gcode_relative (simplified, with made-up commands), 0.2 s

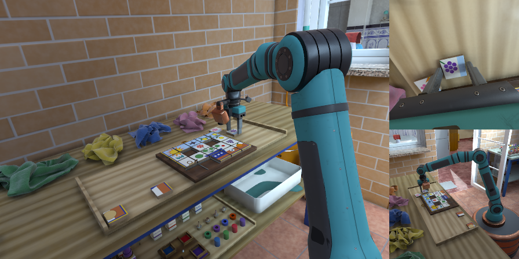R 746 -315 34, -1 0 -100, -100 -7 0, 58. Camera -20 380 457, 79 -49 -37, -55 -83 -9

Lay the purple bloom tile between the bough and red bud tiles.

G91 G1 X-0.1 Y-0.1 Z0.0 A0.1 B-0.4 C-0.5 S46.2
